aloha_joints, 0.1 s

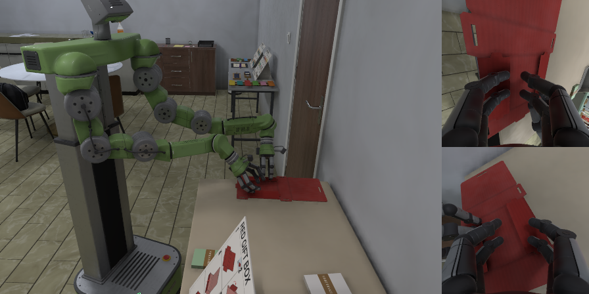R joints -44 5 62 22 -12 -63 169, 606 172 39, 70 13 -70, -6 -97 -23, 44, tips 18 -30 147, 18 30 146, -18 30 147, -18 -30 147. L joints 23 24 34 37 75 -118 130, 623 267 29, 20 -54 -82, 26 -78 58, 17, tips 18 16 147, 18 -17 147, -18 -17 147, -18 16 146. Torso joints 627. Base. Camera 892 -1009 773, -33 85 -42, 93 37 1
[0.395, 0.420, 0.592, 0.651, 1.314, -2.064, 2.263, 0.13, 0.018, 0.016, 0.147, 0.018, -0.017, 0.147, -0.018, -0.017, 0.147, -0.018, 0.016, 0.146, -0.766, 0.093, 1.082, 0.387, -0.217, -1.091, 2.957, 0.35, 0.018, -0.030, 0.147, 0.018, 0.030, 0.146, -0.018, 0.030, 0.147, -0.018, -0.030, 0.147, 0.627, 0.000, 0.000, 0.000]

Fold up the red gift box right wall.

[0.412, 0.436, 0.575, 0.626, 1.336, -2.071, 2.244, 0.27, 0.018, 0.019, 0.147, 0.018, -0.034, 0.151, -0.018, -0.045, 0.150, -0.018, 0.019, 0.146, -0.755, 0.094, 1.074, 0.384, -0.204, -1.074, 2.953, 0.37, 0.018, -0.033, 0.147, 0.018, 0.033, 0.146, -0.018, 0.031, 0.148, -0.018, -0.033, 0.147, 0.625, 0.000, 0.000, 0.000]
